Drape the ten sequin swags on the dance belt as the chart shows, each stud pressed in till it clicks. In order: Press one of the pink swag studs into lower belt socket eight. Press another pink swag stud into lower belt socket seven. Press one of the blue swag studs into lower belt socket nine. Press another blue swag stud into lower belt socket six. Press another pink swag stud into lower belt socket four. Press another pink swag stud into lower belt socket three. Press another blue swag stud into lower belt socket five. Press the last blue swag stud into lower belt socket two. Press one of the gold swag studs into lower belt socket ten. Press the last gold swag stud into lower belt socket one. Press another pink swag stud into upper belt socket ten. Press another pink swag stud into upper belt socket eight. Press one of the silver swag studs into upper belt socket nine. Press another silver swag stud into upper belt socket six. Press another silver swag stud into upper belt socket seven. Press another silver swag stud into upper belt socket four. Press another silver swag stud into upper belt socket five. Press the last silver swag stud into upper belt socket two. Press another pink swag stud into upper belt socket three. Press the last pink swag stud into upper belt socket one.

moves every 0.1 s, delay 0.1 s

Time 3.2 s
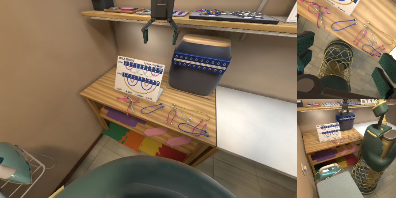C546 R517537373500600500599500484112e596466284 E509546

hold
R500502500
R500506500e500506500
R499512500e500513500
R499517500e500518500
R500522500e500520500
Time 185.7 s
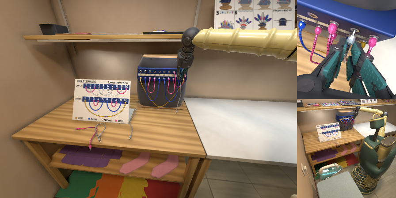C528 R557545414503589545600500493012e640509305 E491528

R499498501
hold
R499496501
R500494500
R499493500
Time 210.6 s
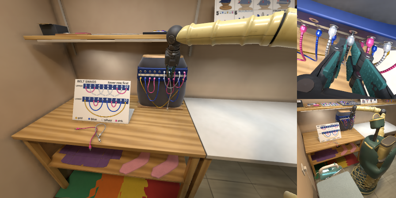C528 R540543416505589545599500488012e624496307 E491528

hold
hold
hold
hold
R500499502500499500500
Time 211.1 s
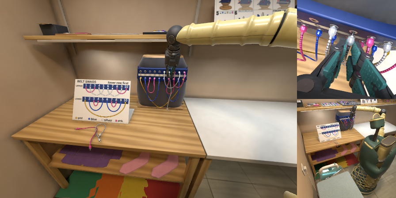C528 R540543416505589545599500488012e624496308 E491528

R500500503500498500500
R500500505
R500500506
R500500507
R500500507
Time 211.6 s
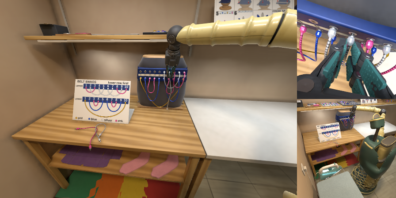C528 R540543417504589545599500490012e624496308 E491528

hold
hold
hold
hold
R499501502501500500510
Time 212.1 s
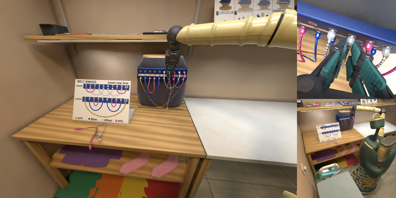C528 R540543418504589544599500490012e623496309 E491528

R499500501
hold
hold
hold
R500500499
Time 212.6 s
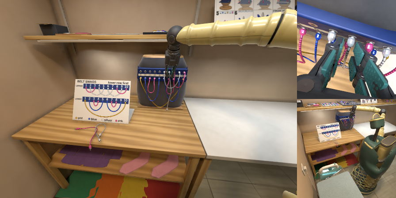C528 R540543418504589545599500490022e623496308 E491528

hold
hold
hold
R498493495
R498486488501498499500
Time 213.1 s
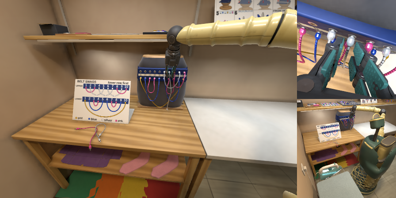C528 R540543417504589545599500490022e624496308 E491528

R497479474501490494500e508495486
R496478463501481489508e512496482
R496486461500471485500e515499483
R496496463499465481500e515503487
R496506469499463479500e515506492
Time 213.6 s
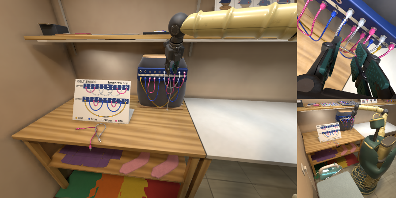C528 R538534401504587548595482524030e629494301 E491528

R497512473500463478500e514509495
R498518479502463478500e514511497
R498524484503464477500e513512499
R499531490503465476500e511512502
R500535494504466476500e510512503
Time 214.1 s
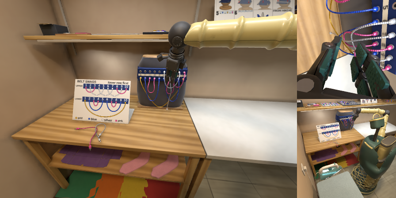C528 R537543389506583555543448574030e636499297 E491528

R500538497505466475500e509512504
R500540499505467473500e507512506
R500541500505468473500e505511507
R500542500506469472500e503508507
R501541499506470471500e499505507
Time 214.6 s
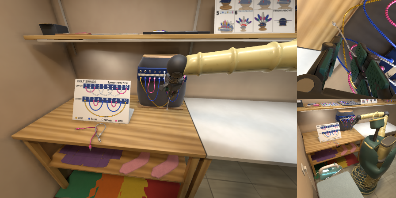C528 R537565388507574567464440571030e641505300 E491528

R500541499505471469500e496504509
R500541499505472468500e492501511
R500541501505473468500e489499512
R501538504505476470500e486498514
R502536510505480473500e483499517
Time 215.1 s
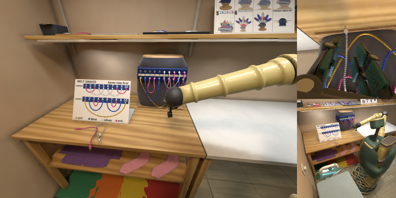C528 R537588388509562578408476530030e638507306 E491528

R502530519504487481500e485502519
R502523526503493489500e488507519
R503515525502497495500
R502509519502499498500
R501503510
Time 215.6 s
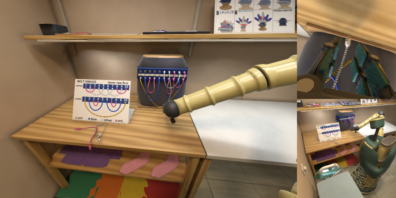C528 R539601399510554584401500511030e630508315 E491528

hold
R500499500
hold
hold
R499500503502500498500
R499501506505500495500
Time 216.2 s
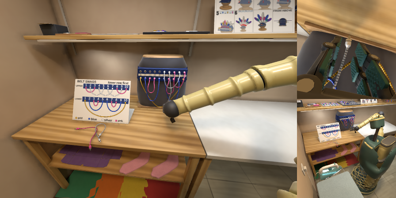C528 R539602401510553584401500511030e630509316 E491528

R498502510507500494500
R499502511506500495500
R500501511503500497500e495504507
R501499509e500504503
R500499505e500501501
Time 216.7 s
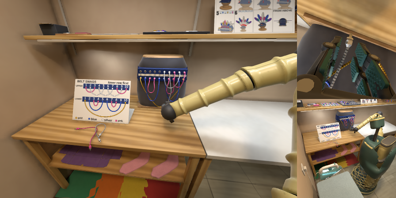C528 R539602406514545588401508512030e624509321 E491528

hold
hold
hold
R500500500501499500470
hold
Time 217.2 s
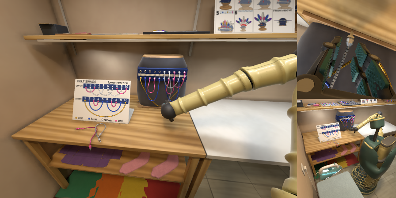C528 R539602408514545588401508512030e624509322 E491528

R500500500500500500500
hold
hold
hold
hold
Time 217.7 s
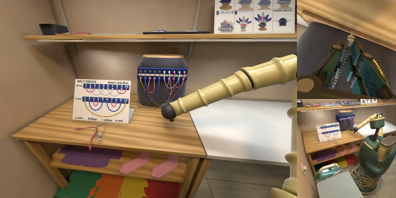C528 R539602408513544589401508511012e624509321 E491528

hold
R499496491
R497490482499501502500
R493479471497505509500
R488470463495510518500e513491481
R485465467492516526500e514495483
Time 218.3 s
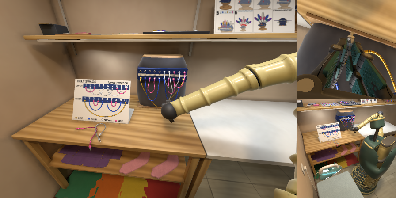C528 R537598400513547587401502514012e626506317 E491528

R483465476489521532500e511497487
R481467483489524534500e507498491
R482468486490526534500e503498494
R484469491491528532500e499496497
R485470495492530531500e496496500
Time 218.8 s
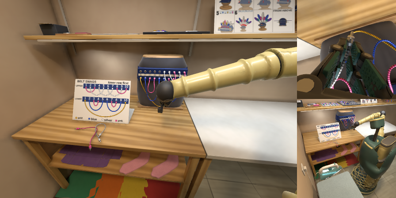C528 R529579387511568573428455553012e631504311 E491528

R486473500494532530500e493495502
R488474504496533528500e491495502
R489476507497534527500e490494503
R490477510498535526500e490494503
R491479514500535525500e489493503
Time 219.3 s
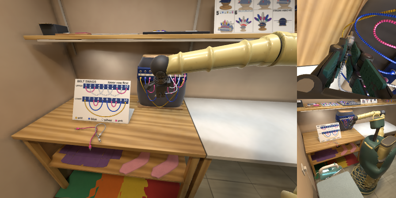C528 R522565387509581558503441581012e627502311 E491528

R492480515501535525500e488493503
R492480516501536524500e488493503
R493480516501536523500e486493503
R492481516501536523500e486492503
R492481516501536523500e486492503
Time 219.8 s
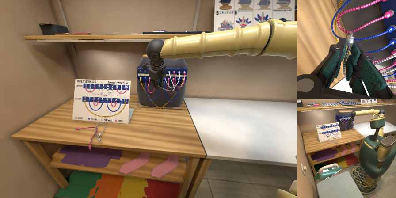C528 R517553396508585553576460552012e620498313 E491528

R493481516501537522500e484491503
R494482518500535520500e484492503
R496486523500526515500e485496506
R498491528501517510500e487500508
R500496526501509505500e490502509
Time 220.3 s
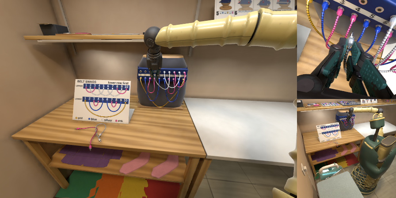C528 R514544406508588548600495493012e612494316 E491528

R502499520
R501499511
hold
hold
hold
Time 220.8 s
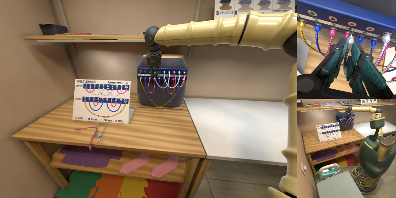C528 R515543415507588548599500485012e608495319 E491528

R499499502
R498497505500499500500
R498497506
R499499505
R500500503
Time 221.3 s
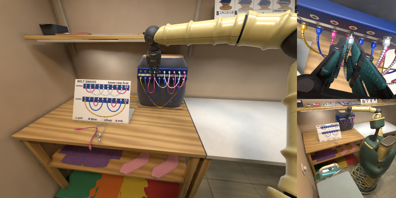C528 R514542417507588548599500486012e607495319 E491528

hold
hold
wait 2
R500500502
R500500504
R500500504
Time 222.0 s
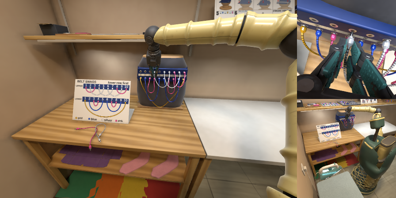C528 R514542418507588548599500486012e607495320 E491528

R500501505
R500501506
R500501507
R501501507
R501502508
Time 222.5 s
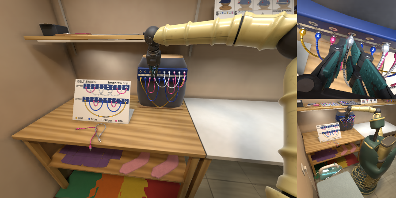C528 R514542420507588548599500486012e606495321 E491528

hold
hold
R500501502501500501510
R500500500
R500500499500500500500
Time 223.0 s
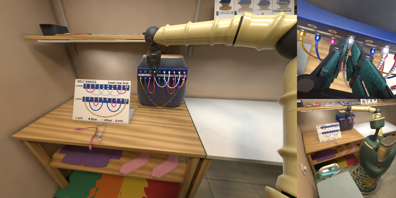C528 R515542421507587548599500486015e606495321 E491528

R499498499
hold
hold
hold
hold
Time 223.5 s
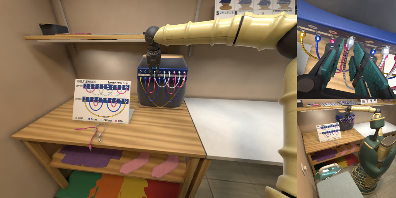C528 R515542421507587548599500486022e606495320 E491528

R499493494e502500498
R497486487500498499506e502497495
R489487479498489494500e499494495
R479495473497478488500e494495498
R473511475495469483500e491500505
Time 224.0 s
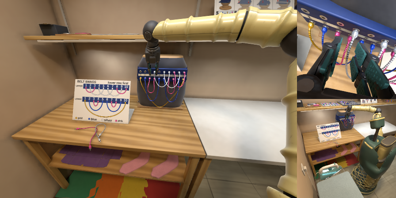C528 R511538414506588547600494498028e606494319 E491528

R470523479494463481500e488505512
R469528482494461481500e487507515
R469528482495461481500e486508515
R470528481495461482500e485509516
R469529481494461483500e483509516
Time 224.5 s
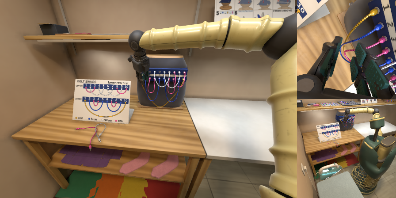C528 R495550403506590543569465563028e600496325 E491528

R468530481493461483500e481510517
R466530480493460483500e479512519
R465532479493460484500e477514520
R463534478492460486500e475516521
R461536476491460487500e472519522
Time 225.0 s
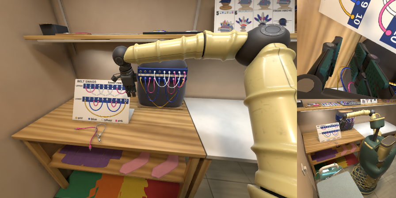C528 R476567392506593536493465593028e588502335 E491528

R459538474490459488500e469521523
R458540474489461491500e468525524
R457539474488463493500e466528524
R457540473488465495500e465532523
R457540473488467496500e464534522
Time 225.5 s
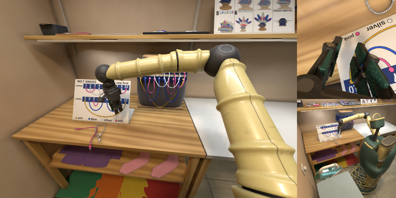C528 R453589377503598519425489566028e570514347 E491528

R458538474488468498500e465537521
R462535477489471500500e468535517
R472526483492478501500e477528512
R483515489495486501500
R492506495
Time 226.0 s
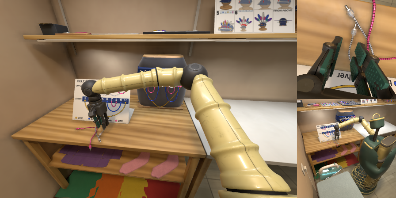C528 R434607366501600501402501521028e553532357 E491528

hold
R500500500500500500500
hold
R500501500500500500491
R500506500500498501500
R499512500500497501500
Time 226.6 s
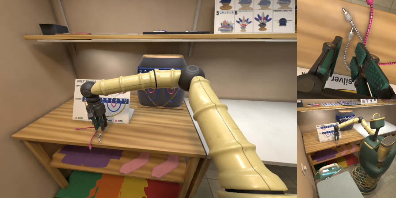C528 R433608365500600500402500518025e551534358 E491528

R499518500500497500500
R499520500500497500500e499513505
R500516500
R501510500
R500504499
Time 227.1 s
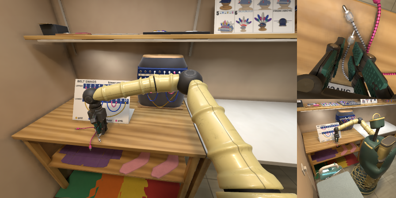C528 R432617365500600500401500513019e550539360 E491528

hold
hold
R500500500500500500481
hold
hold
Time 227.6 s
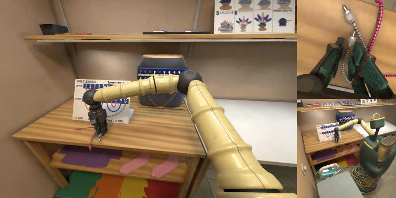C528 R432618365500600500401500513014e550539360 E491528

hold
hold
hold
R500498500
R500491500
